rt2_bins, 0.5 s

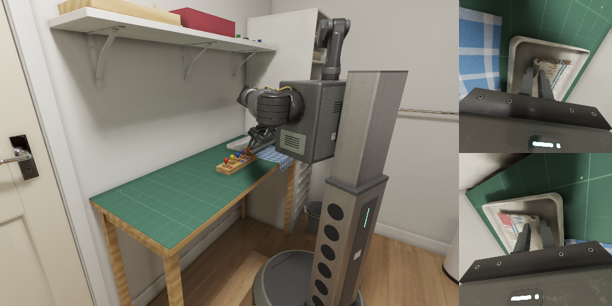R 672 -273 811, 46 17 -87, -82 -30 -49, 21. L 598 -68 811, 47 16 -87, 82 30 49, 11. Base. Camera -478 778 1263, 79 -51 -34, -54 -84 0

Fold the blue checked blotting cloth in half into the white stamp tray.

0 124 127 137 128 128 128 204 125 127 137 128 128 128 205 128 128 128
